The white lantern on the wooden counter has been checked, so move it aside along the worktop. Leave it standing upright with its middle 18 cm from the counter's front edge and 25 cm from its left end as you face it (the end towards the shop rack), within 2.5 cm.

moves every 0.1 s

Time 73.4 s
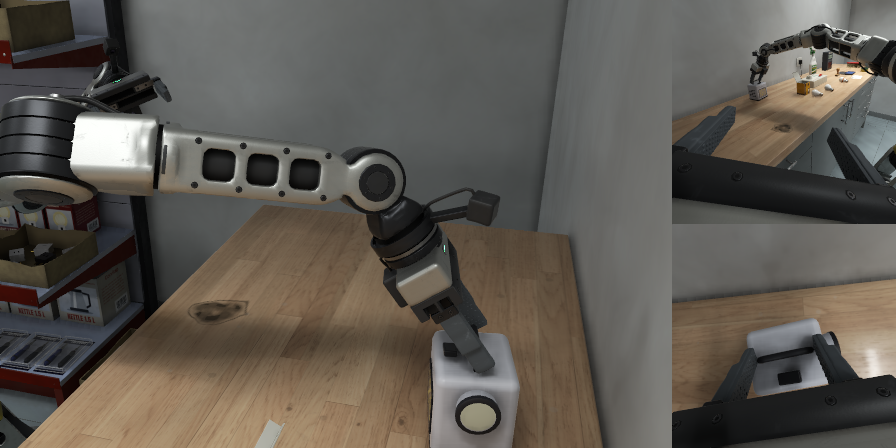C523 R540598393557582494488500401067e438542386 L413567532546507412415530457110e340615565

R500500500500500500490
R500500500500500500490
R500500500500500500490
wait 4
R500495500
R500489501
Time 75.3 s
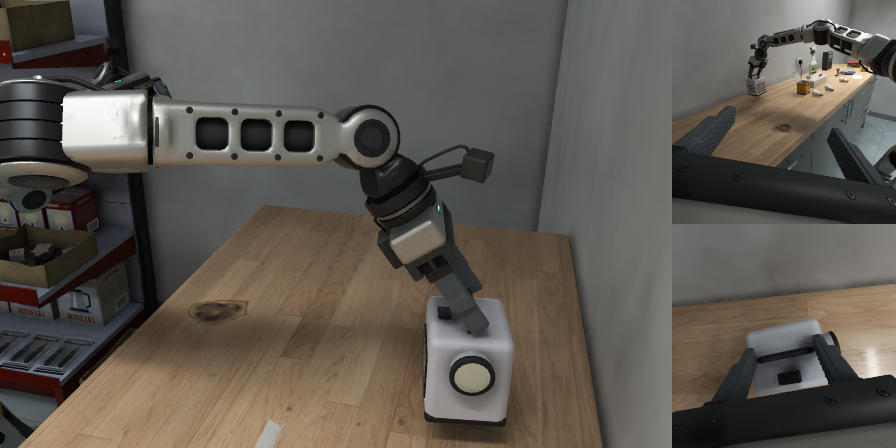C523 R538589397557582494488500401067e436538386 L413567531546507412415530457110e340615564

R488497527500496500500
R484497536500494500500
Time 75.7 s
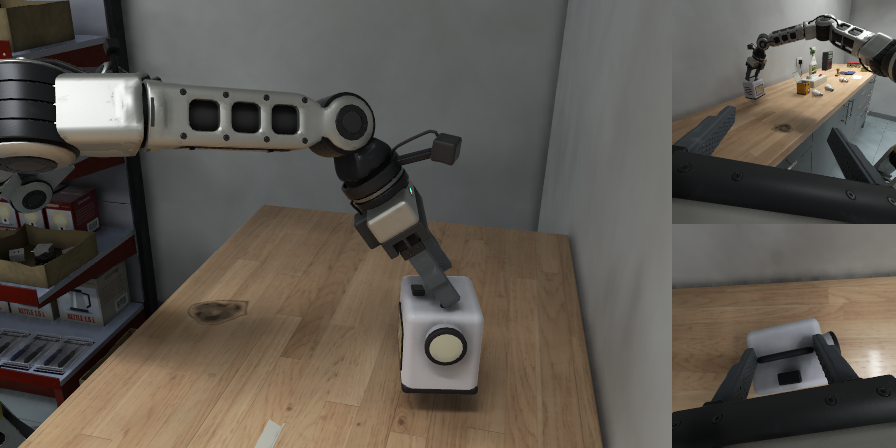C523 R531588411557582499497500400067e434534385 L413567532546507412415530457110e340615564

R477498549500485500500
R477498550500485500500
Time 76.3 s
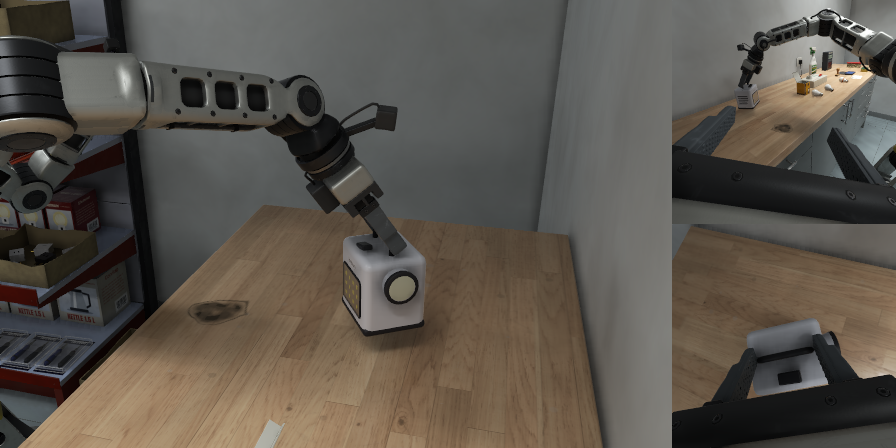C523 R517588443554582518531500405067e433530388 L413567531546507412415530457110e340615565

R476498549500485500500
R476499550501484500500
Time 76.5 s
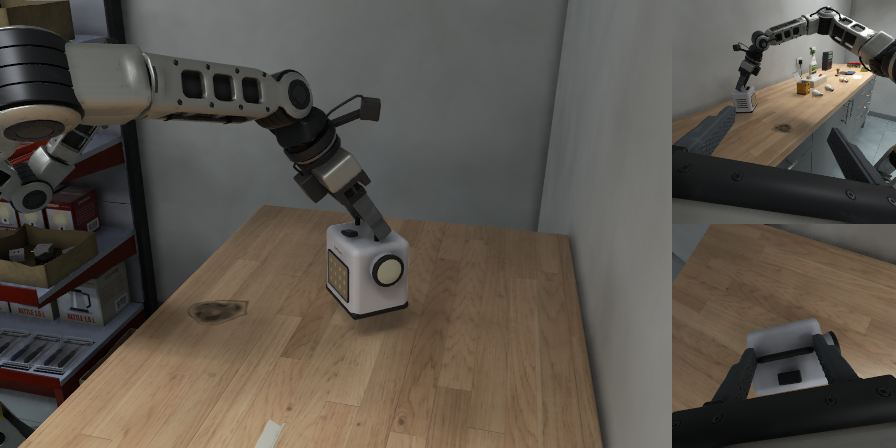C523 R512588454552582523541500409067e433528391 L413567532546507412415530457110e340615565

R477499549501484500500
R477498549500485500500
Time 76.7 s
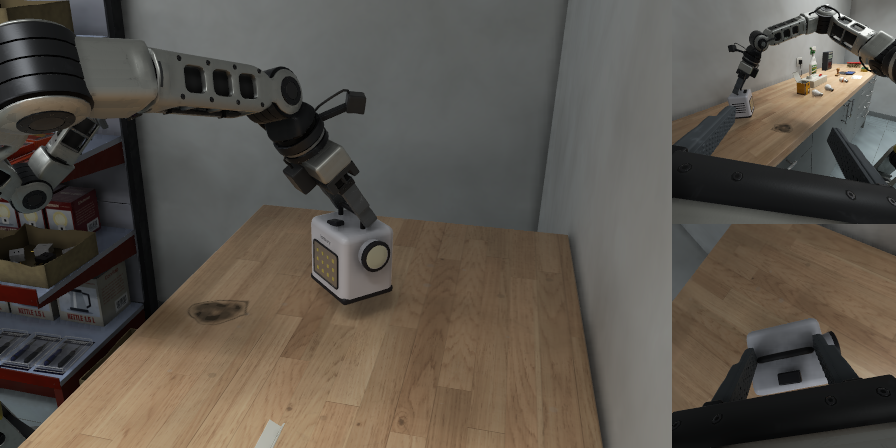C523 R507588464549582530552501415067e434527394 L413567532546507412415530457110e340615565

R476498549500485500500e507499520
R476499549500485499500e507501521
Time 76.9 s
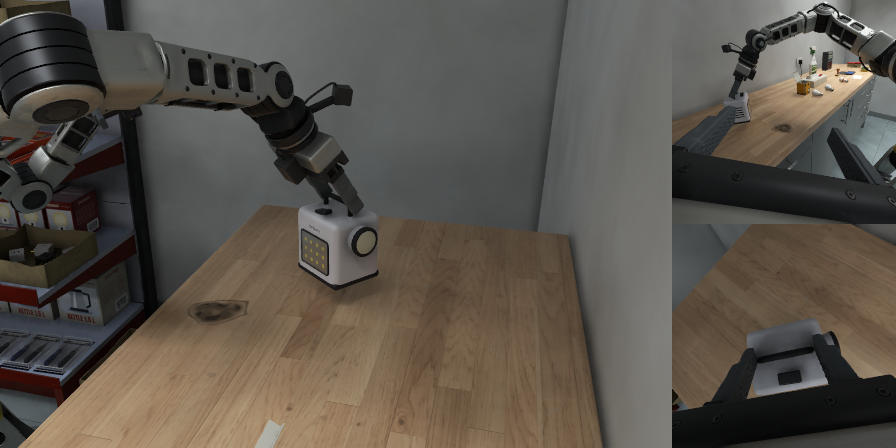C523 R502587475545582535561500421067e436527399 L413567532546507412415530457110e340615565

R477501548500485500500
R477502548500487500500
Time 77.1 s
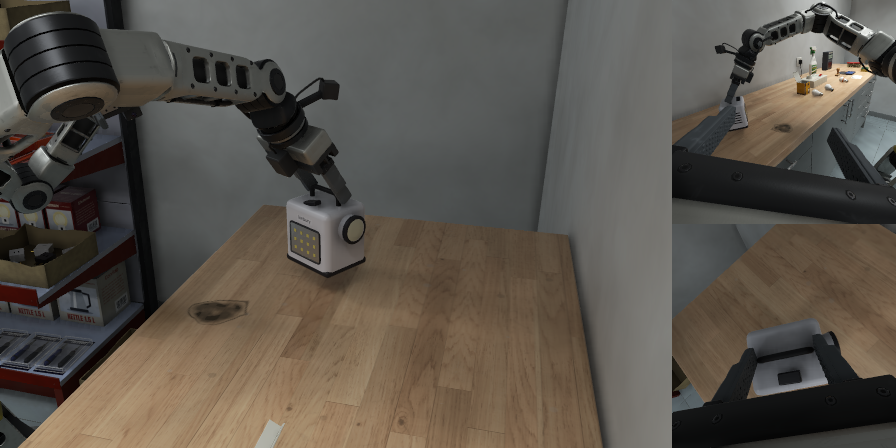C523 R497588485541582540570500428067e437527404 L413567531546507412415530457110e340615565

R479507543500491500500
R482513535500495499500e506504523
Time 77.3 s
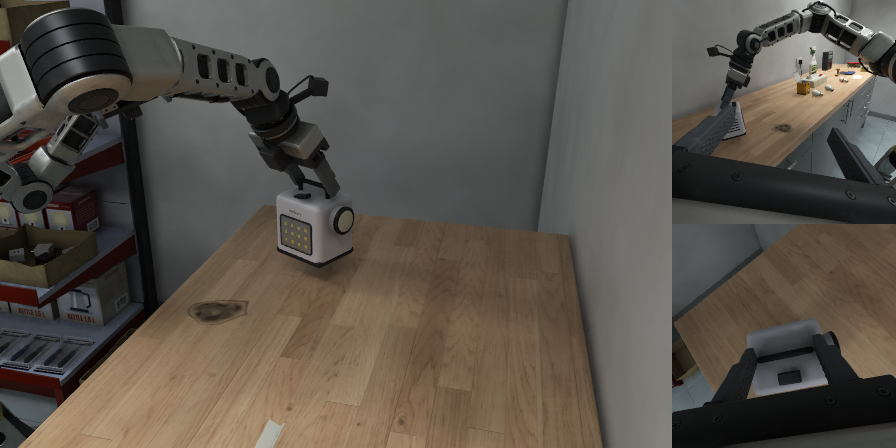C523 R493590495538582542575500433067e438526410 L413567532546507412415530457110e340615565

R489516523501497500500e508510514
R494517511501499500500e507511507
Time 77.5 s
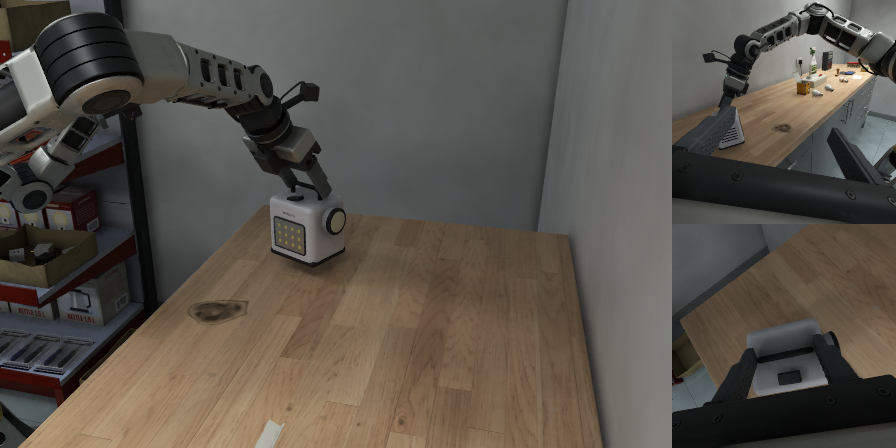C523 R490593501537582543576500435067e440528414 L413567532546507412415530457110e340615565

R498513503e505509502
R499509500
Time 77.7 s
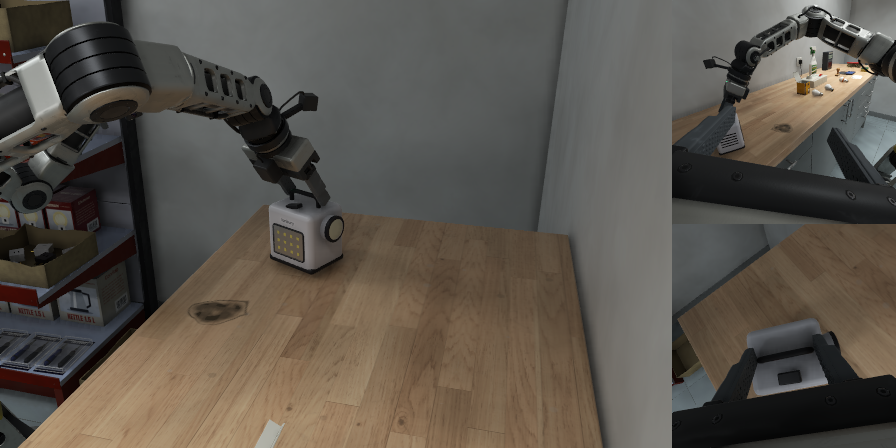C523 R490597502537582544576500435067e441531414 L413567532546507412415530457110e340615565

R500504499
hold
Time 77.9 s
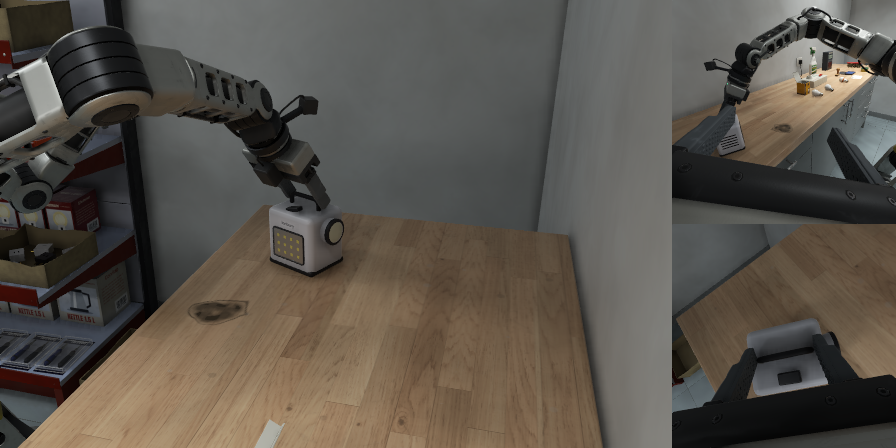C523 R490598502537582544576501435067e441531414 L413567532546507412415530457110e340615565

hold
R500501500499500500518
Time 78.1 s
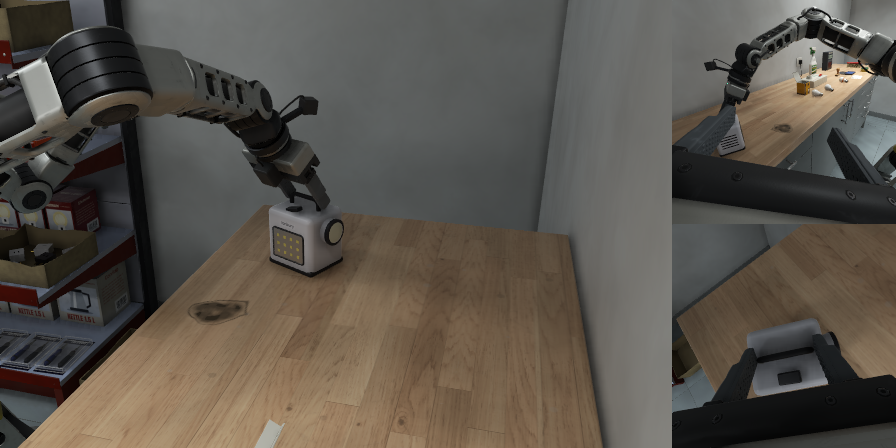C523 R490598501537582544576501435067e441531414 L413567532546507412415530457110e340615565

hold
hold
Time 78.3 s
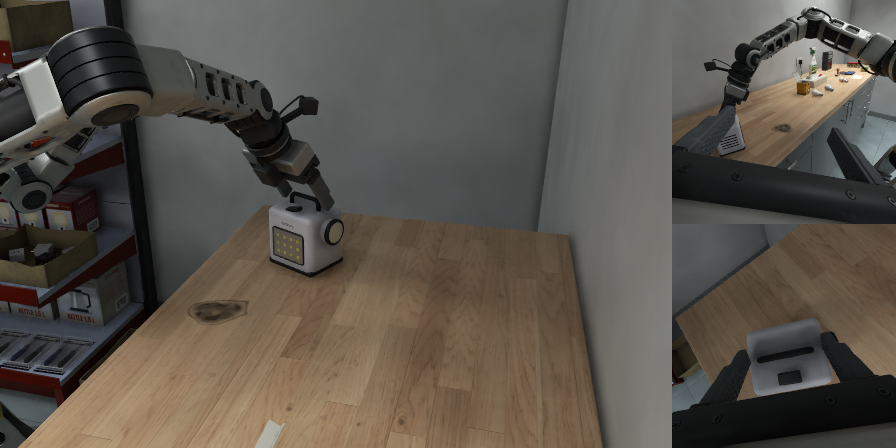C523 R490598502537582544576500435085e441531414 L413567532546507412415530457110e340615565

hold
R499499499500500500525
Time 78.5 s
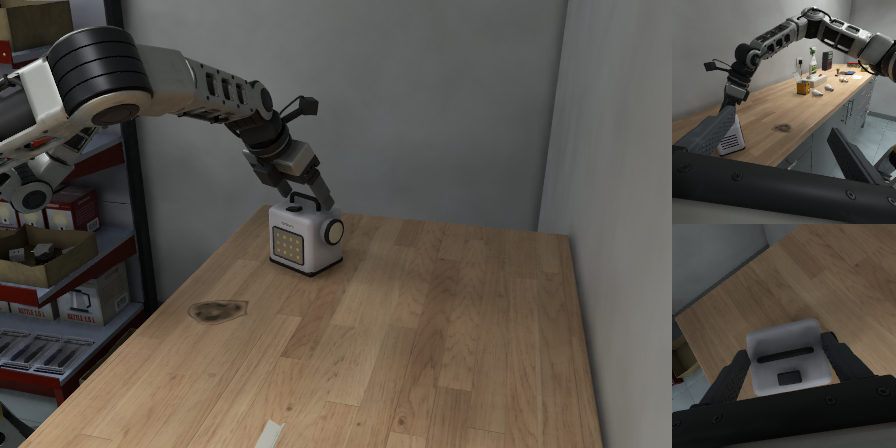C523 R490598501537582544576500435100e441531415 L413567532546507412415530457110e340615565

R497494496
R494486493
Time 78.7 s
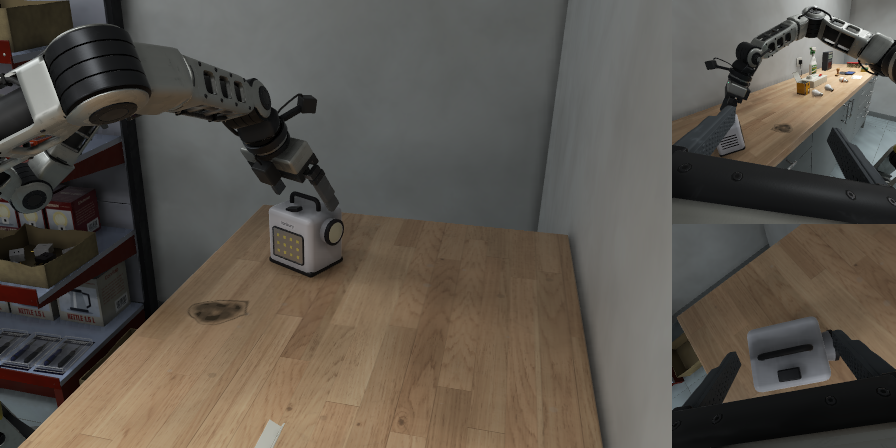C523 R489596500537582544576500435110e441531414 L413567532546507412415530457110e340615565

R490475488
R487467485
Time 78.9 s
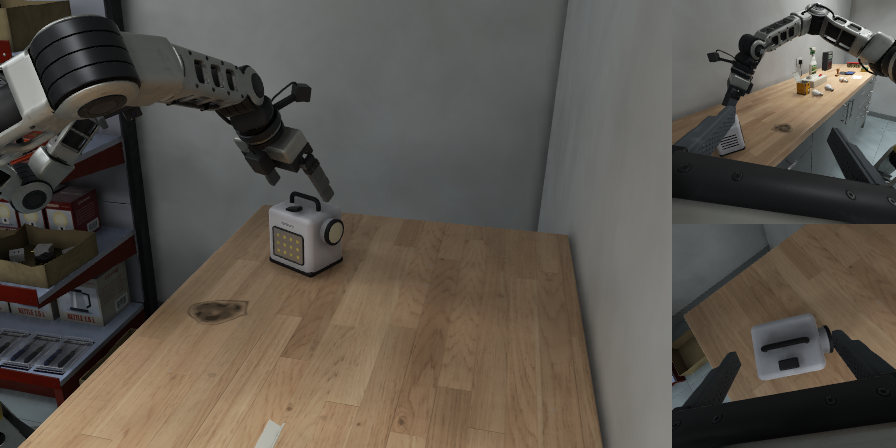C523 R486590498537582544576500435110e439528410 L413567532546507412415530457110e340615565

R485462483
R486463484
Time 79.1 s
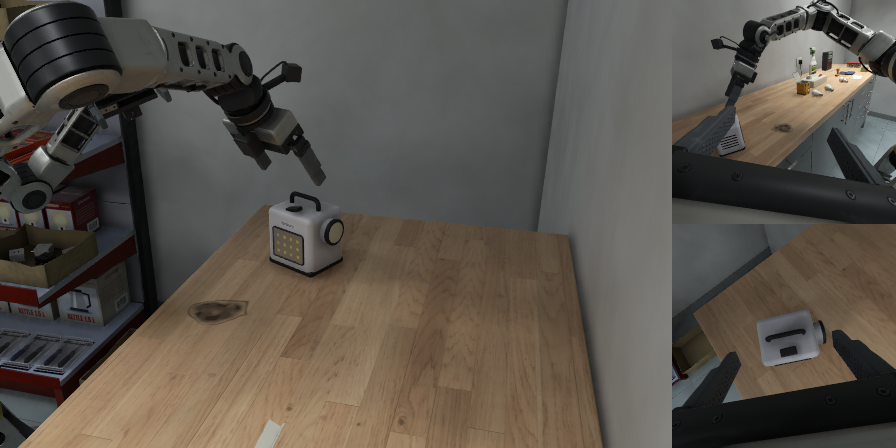C523 R483582494537582544576500435110e436525405 L413567532546507412415530457110e340615565

R489471488
R493480492e495497490
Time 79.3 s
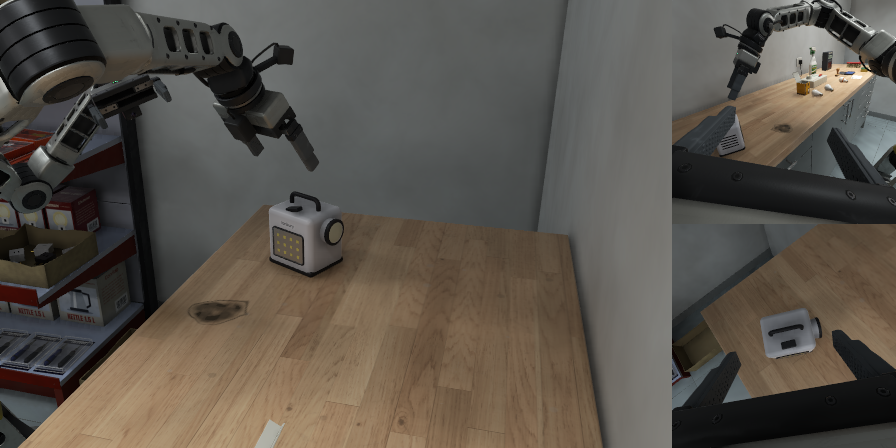C523 R481576492537582544576500435110e434522402 L413567532546507412415530457110e340615565

R497490496
hold
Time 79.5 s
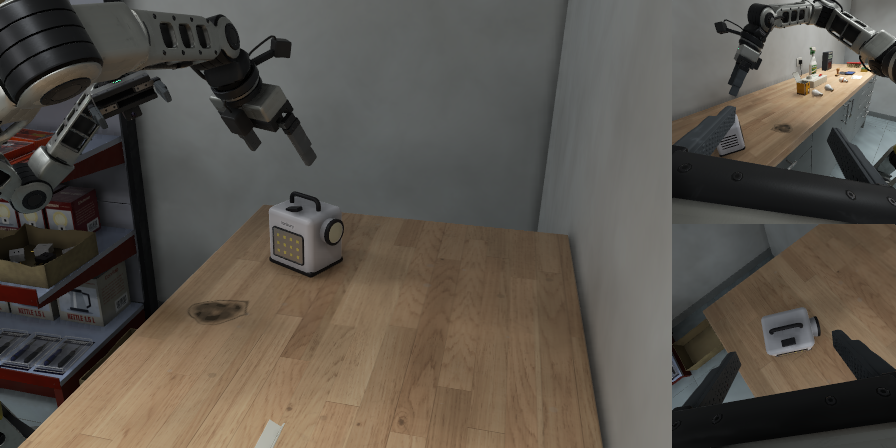C523 R481575491537582544576500435110e434523400 L413567531546507412415530457110e340615565

hold
hold
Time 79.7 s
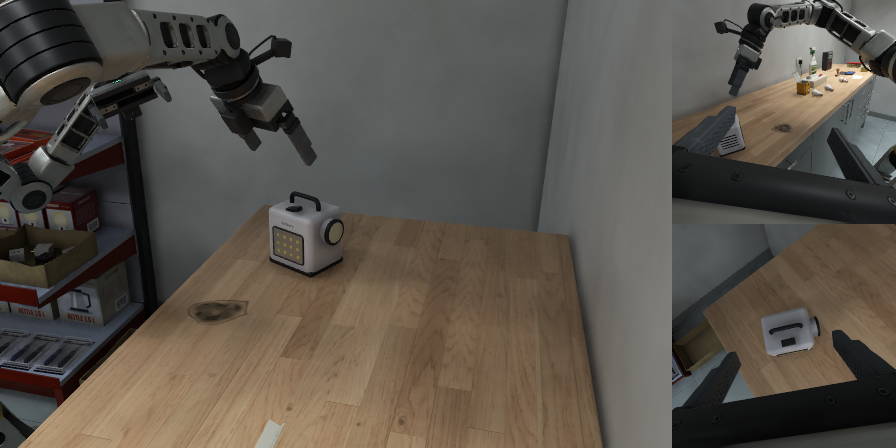C523 R481575491537582544576500435110e434523400 L413567532546507412415530457110e340615565

hold
hold
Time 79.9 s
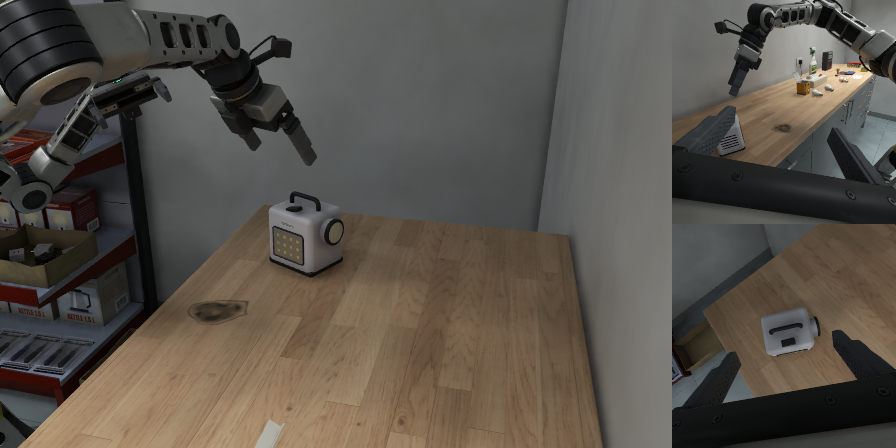C523 R481575491537582544576500435110e434523400 L413567532546507412415530457110e340615565

hold
hold
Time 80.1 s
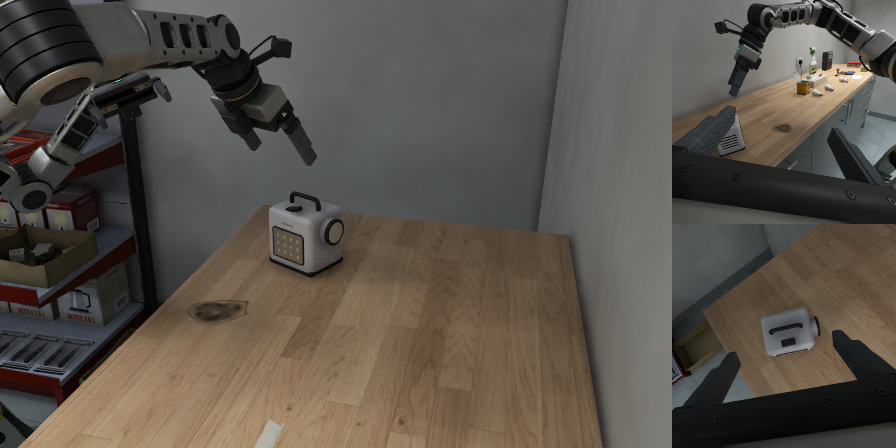C523 R481575491537582544576500435110e434523400 L413567532546507412415530457110e340615565

hold
hold
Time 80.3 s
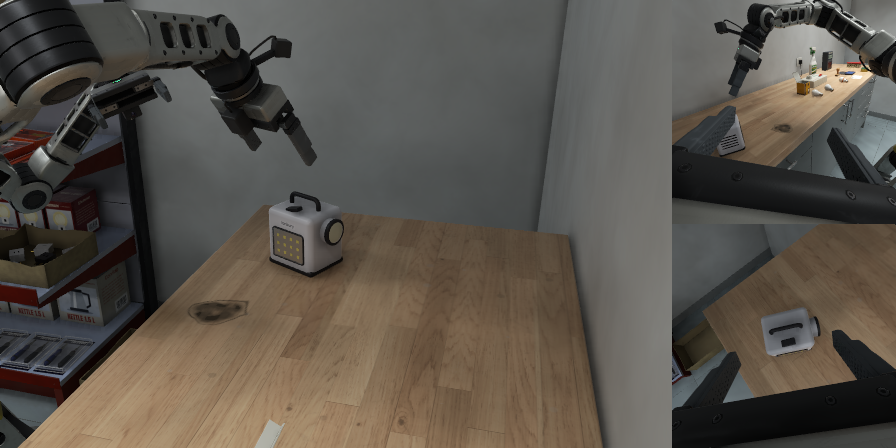C523 R481575491537582544576500435110e434523400 L413567532546507412415530457110e340615565

done
